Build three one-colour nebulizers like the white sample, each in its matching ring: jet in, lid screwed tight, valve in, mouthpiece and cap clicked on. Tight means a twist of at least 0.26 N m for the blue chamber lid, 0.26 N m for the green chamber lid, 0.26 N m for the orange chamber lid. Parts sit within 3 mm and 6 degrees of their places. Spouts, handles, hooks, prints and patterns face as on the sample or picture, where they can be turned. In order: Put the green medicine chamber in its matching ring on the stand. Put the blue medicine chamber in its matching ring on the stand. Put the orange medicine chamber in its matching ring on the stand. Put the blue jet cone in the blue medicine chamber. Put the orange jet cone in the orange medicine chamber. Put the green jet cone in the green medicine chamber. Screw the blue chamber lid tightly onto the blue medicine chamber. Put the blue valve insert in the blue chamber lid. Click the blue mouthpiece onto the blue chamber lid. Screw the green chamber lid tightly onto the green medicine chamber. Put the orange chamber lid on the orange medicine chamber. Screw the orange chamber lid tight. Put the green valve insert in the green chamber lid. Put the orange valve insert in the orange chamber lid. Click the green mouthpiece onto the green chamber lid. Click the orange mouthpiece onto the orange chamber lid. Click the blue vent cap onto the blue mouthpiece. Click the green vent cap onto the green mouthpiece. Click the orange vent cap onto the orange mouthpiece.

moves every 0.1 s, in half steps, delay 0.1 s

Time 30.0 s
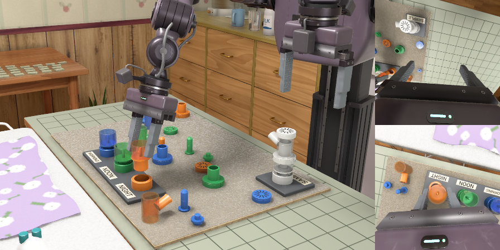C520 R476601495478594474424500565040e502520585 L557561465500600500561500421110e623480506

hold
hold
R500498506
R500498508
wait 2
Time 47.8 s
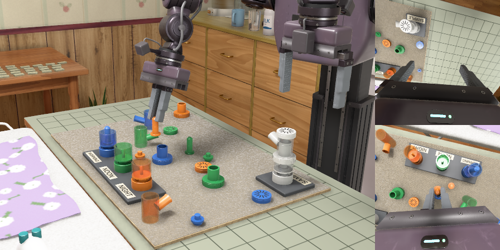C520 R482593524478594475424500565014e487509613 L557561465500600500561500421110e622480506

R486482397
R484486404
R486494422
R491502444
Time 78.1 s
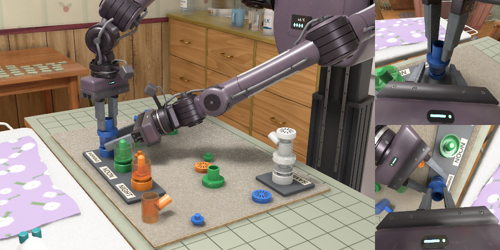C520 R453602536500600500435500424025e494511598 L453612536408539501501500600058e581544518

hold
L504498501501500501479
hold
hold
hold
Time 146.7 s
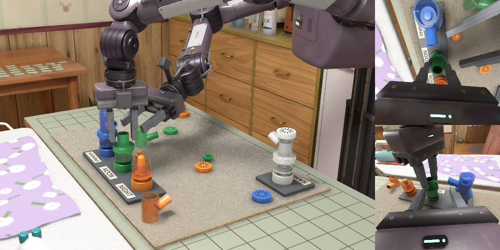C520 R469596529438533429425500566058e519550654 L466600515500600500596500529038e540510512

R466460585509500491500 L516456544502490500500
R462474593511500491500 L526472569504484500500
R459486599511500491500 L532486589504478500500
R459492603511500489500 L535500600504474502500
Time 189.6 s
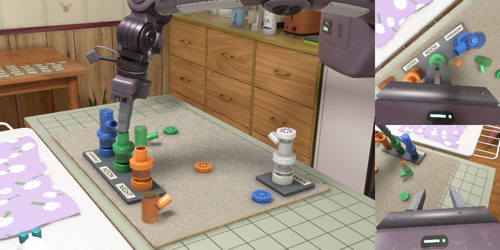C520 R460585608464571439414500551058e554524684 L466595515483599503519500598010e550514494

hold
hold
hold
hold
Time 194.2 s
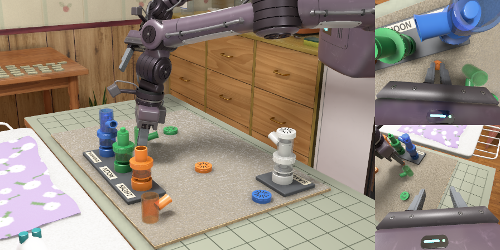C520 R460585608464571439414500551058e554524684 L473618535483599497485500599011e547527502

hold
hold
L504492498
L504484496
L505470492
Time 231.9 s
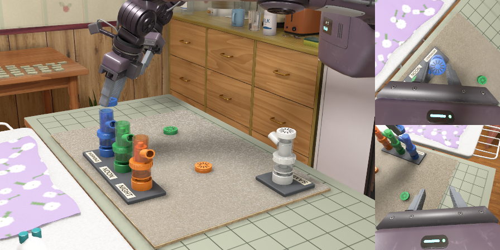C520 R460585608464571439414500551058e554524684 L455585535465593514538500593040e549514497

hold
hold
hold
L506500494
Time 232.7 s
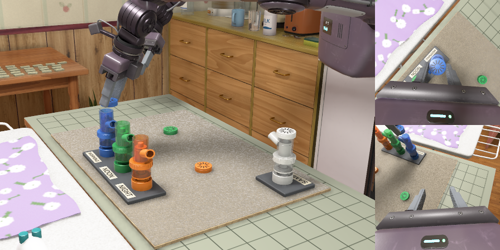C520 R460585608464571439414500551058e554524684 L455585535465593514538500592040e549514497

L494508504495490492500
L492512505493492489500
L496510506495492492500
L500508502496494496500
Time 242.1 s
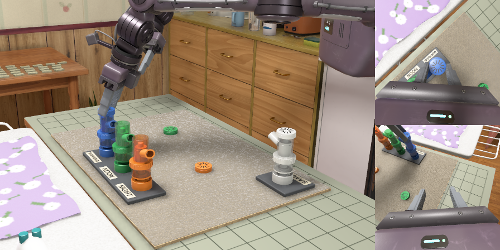C520 R461584608463570439414500551058e554524684 L453591536464593511529500596040e547520502

hold
hold
hold
L508524497496500496500
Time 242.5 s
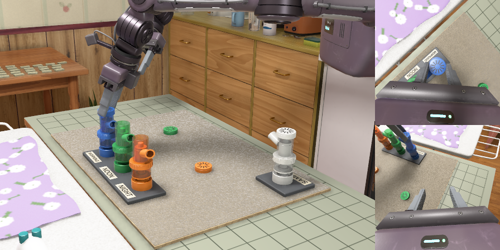C520 R461585608463570439414500551058e554524683 L453591536464593512529499596040e547521502

L506510498498500498500
L504498498
L506490498500500500500
L506488498
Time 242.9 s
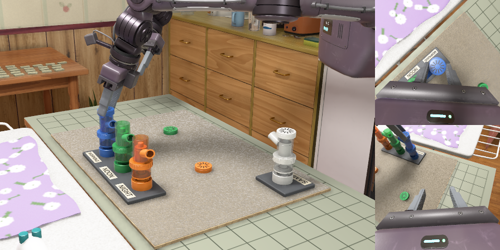C520 R460585608464571439414500551058e554524683 L453591536465593511529499596040e547520502

hold
hold
hold
hold
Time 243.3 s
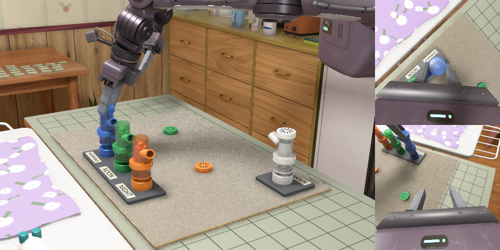C520 R460584608463570439414500551058e554524684 L453590536464593511529500596040e547519501

L504502498
L506504498
L506506498
L504504498500500502514
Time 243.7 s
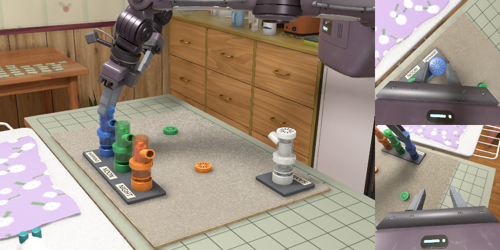C520 R460585608464571439414500551058e554524684 L453591536464593511529500596040e547520501

L504502498
L506500498500500500500
hold
hold
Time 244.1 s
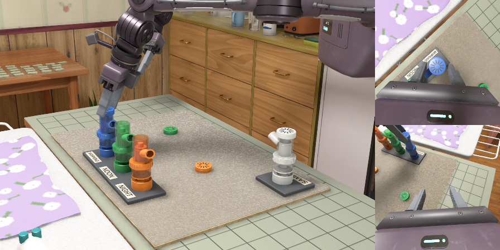C520 R460585608464571439414500551058e554524684 L453591536464593511529500596054e548520500

hold
L504498496
L504492496
L504484498
L508476503
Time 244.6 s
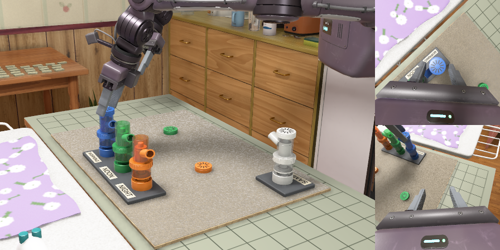C520 R460585608464571439414500551058e554524684 L453590536464593511529500596054e548520500

L515470511500500498504
L530476528498502496500
L545492547498502494500
L558512562499502492500
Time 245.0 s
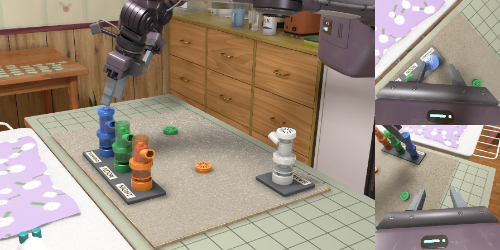C520 R460585608464571439414500551058e554524684 L457585541466593511530500595054e548517501

L567532571497504490500
L569546575497504490500
L567552575497502490500
L565554573497502490500e493516542
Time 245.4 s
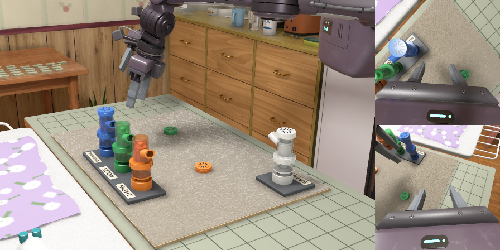C520 R460585608464571439414500551058e554524684 L471593557473596509532500595058e547519503

L565556571497504490500e495512544
L563554569497504492500e495520546
L561554565497504492500e495530548
L550548552499502492500e497524544
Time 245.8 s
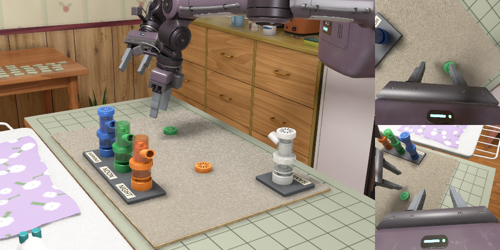C520 R460585608464570439414500551058e554524684 L484606573480598507535500594058e546523512

L535540537498502494500e497522540
L521526520
L512514507
hold
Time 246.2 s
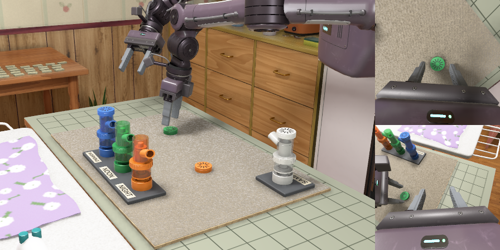C520 R460585608464570439414500551058e554524684 L490614580484599506536500593058e545527519

hold
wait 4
L502498498
L500498498
hold
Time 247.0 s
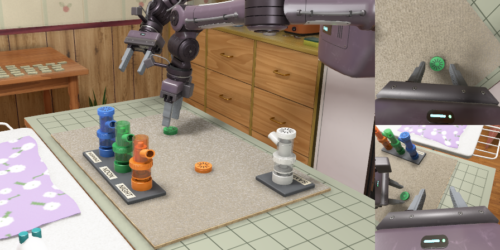C520 R460585608464571439414500551058e554524684 L490614580484598506536500593058e545527519

hold
hold
L504506496
L504514496
L504522498
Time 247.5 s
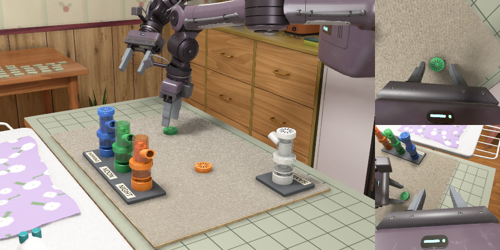C520 R460585608464571439414500551058e554524684 L490614580484598506536500593058e545528519

L504526498
L504522498
L504516498
hold
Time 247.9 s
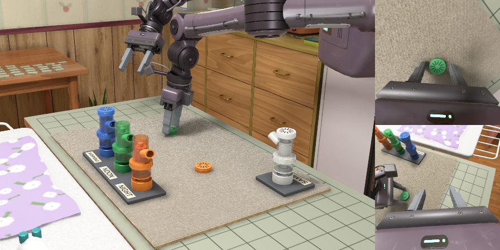C520 R460585608464571439414500551058e554524684 L490620580484598506536500593058e545531520

hold
L502498498500500500476
hold
hold
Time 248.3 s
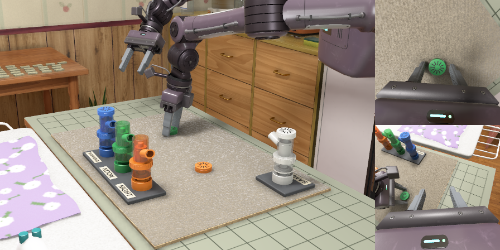C520 R460585608464571439414500551058e554524684 L490621580484599506536500593058e545531520

hold
hold
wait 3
L502492496500500500490
L502482496
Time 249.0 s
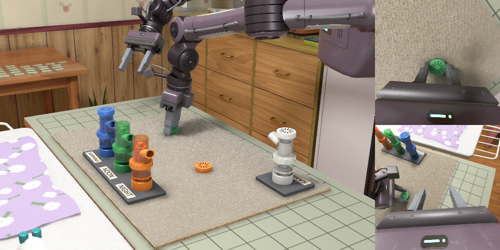C520 R460585608464571439414500551058e554524684 L490621580484599506536500593040e545531520

L503470492
L501462486
L492454467502502500500
L486448447502504500500
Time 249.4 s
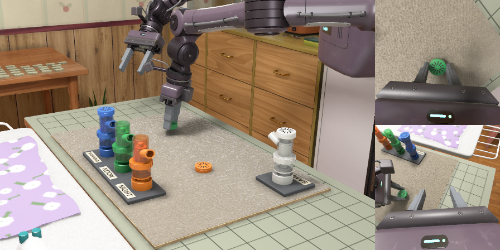C520 R460585608464571439414500551058e554524684 L490615579484599506536500593040e545528518

L479448424500504500500e503464458
L474450412500506500500e507454454
L471452406500506500500
L471452404500506500500
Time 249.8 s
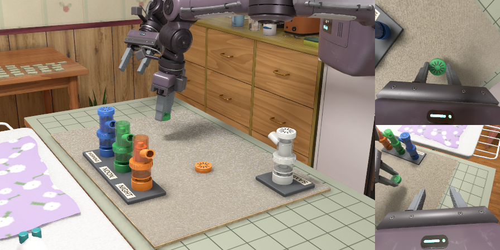C520 R460585608464571439414500551058e554524684 L485604564484598507539500592040e546520507

L471450404500506500500
L473450404500506500500
L471450404500506500500
L471454404498506500500e511470489
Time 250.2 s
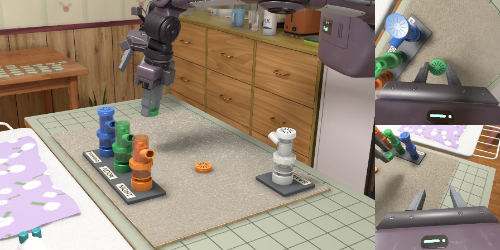C520 R460585608464571439414500551058e554524684 L478594543484598508543500590040e550513496

L473460406498506500500e508468499
L474466410500506500500
L479482426500506502500
L486496445
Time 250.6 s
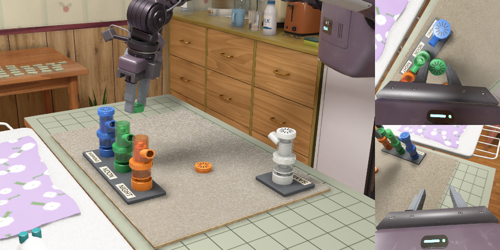C520 R460585608464570439414500551058e554524684 L471585523485599508548500588040e552507492

L492504467
L499506488500500500500
L504504496
hold
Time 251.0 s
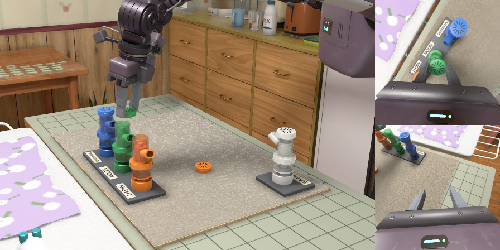C520 R460585608464571439414500551058e554524684 L468585515485598509549500587040e552508492

L504500498
L504500498
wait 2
L506500498
hold
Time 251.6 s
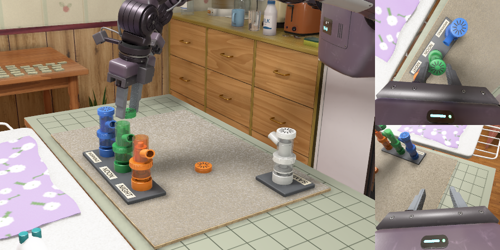C520 R460585608464571439414500551058e554524684 L468586515485598508549500587040e552508492

hold
hold
L498506496500500494500
L492512495501498490500
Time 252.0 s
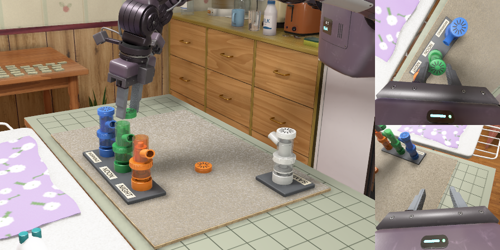C520 R460585608464571439414500551058e554524684 L468586515485599508549500587040e552508492

L492518495501496488500
L494512498501498490500e476538588
L496504502502500494500e485526565
L502502502e494516534
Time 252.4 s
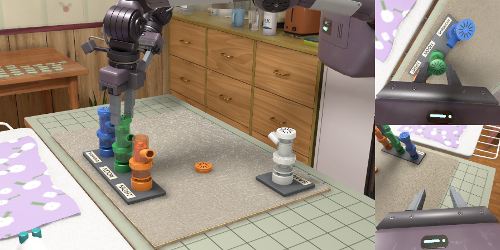C520 R460585608464571439414500551058e554524684 L465589514494599509548495588040e547514506

L508504497
L510504497
L510504497
L510504499
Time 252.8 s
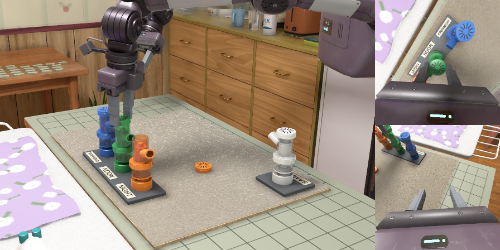C520 R460585608463571439414500551058e554524684 L465590515494599510548494588040e547515509

L510504499500500502500
L510506497500500504500
L510510497497500510500
L506508496497500516500
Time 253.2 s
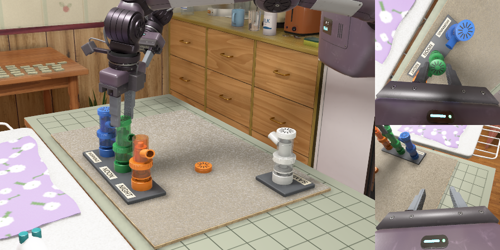C520 R460585608464570439414500551058e554524684 L465590515492599510548496588040e547514506

L504508496499500512500
hold
hold
L504510500498500500500
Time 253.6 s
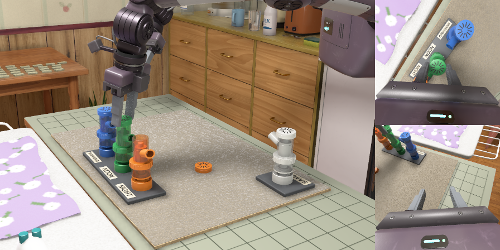C520 R460585608464571439414500551058e554524684 L466590514485598509548499588040e550512495

L504508498
hold
hold
hold
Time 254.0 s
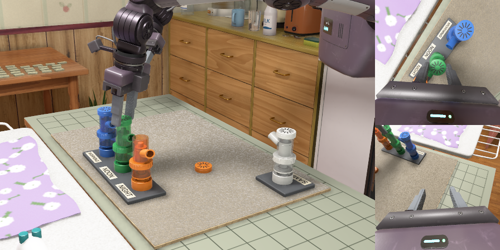C520 R460585608464571439414500551058e554524684 L466590515485598509548499588040e550512496

L504504498
L504500498
L504496498
L504492498
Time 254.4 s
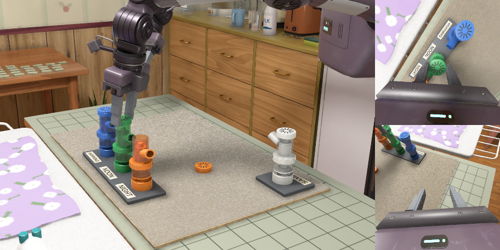C520 R460585608464571439414500551058e554524684 L465590515485598509548500588040e550512495

L506490498
hold
hold
hold
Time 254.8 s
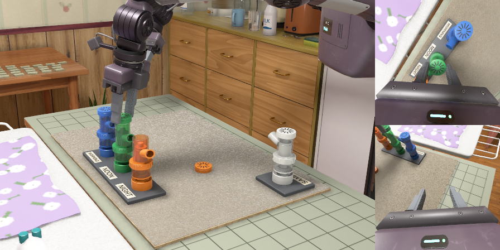C520 R460585608463571439414500551058e554524684 L466589515485598508548500588040e550511495

L504504498500500496500
L504504496499500490500
L506506496499498488500
L504500502499498490500
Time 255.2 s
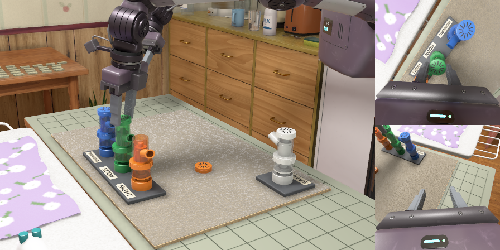C520 R460585608464571439414500551058e554524684 L465589514490599508548498588040e549512500

L504498502498500494500
hold
L510504497500500498500e499502508
Le500496498
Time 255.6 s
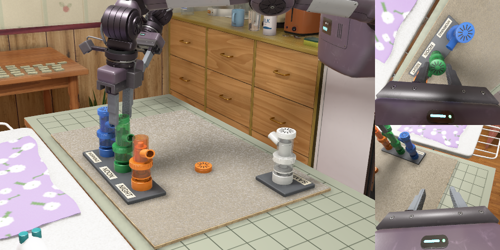C520 R460585608464571439414500551058e554524684 L464589515494600507547496588040e546516512

L512504495
hold
L510504499500500502500
L510508499500500506500
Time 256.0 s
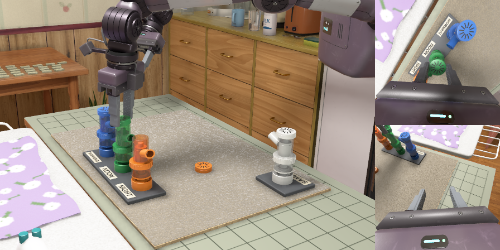C520 R460585608464571439414500551058e554524684 L465590514494600508547496588040e547514510

L508510497501500512500
L506510494501500516500
hold
L504510498500500504500
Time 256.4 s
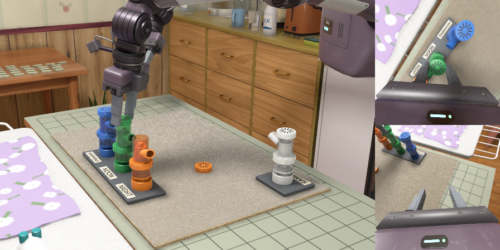C520 R461585608463570439414500551058e554524684 L466590515485599508547500588040e550511497

hold
hold
hold
hold
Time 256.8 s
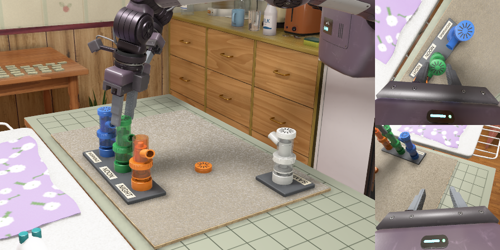C520 R460585608464570439414500551058e554524684 L466590515484598508547501588040e550511496

L504506498
L504500498
L504496498
L506492498
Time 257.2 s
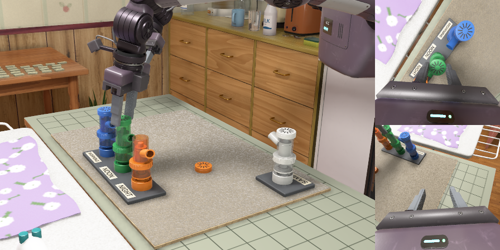C520 R460585608464571439414500551058e554524684 L465590515485598508547500588040e550511496

L506492498
hold
hold
hold
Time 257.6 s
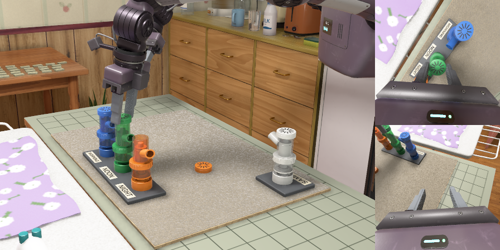C520 R460585608463570439414500551058e554524684 L466589515485598508547500588040e551510495

L504502498500500494500
L504502498501500490500
L506502498499500488500
L506500500499500490500e483524571
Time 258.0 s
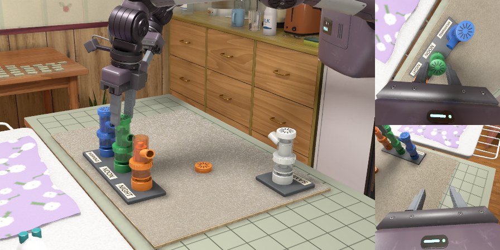C520 R460585608464571439414500551058e554524684 L465589514490599508547497588040e549512500

hold
L506500498500500498500
L508504495500500498500e497512520
L510504497
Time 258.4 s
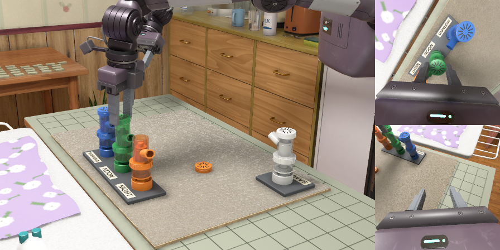C520 R460585608464571439414500551058e554524684 L465590515494599508547496588040e547514510

L510502499
L510504499
L510506499500500502500
L510506497500500504500
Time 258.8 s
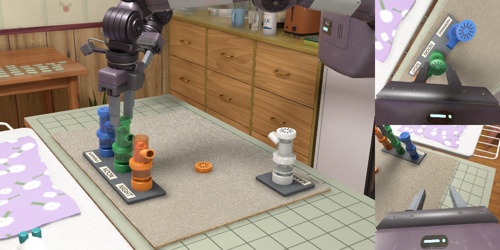C520 R460585608464571439414500551058e554524684 L465590515494600508547496588040e547514509

L508504497501500510500
L506502496503500516500
L504498498503500512500
hold
